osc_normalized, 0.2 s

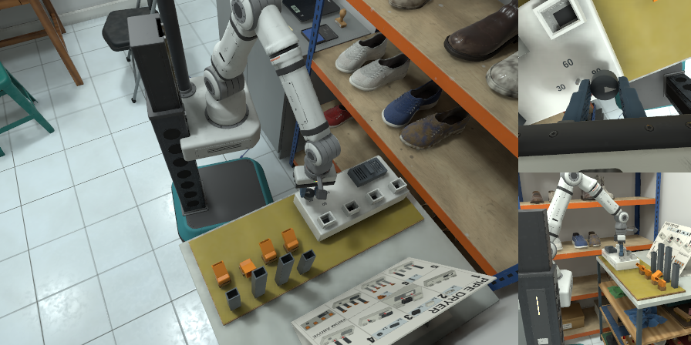R 226 -437 127, 0 0 -100, -99 13 0, 33. Base. Camera -71 -888 1044, 15 51 -84, 97 -26 2

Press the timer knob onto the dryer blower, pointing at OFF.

[0.053, 0.004, 0.014, -0.001, -0.005, -0.375, 0.98, 0.000, 0.000, 0.000]
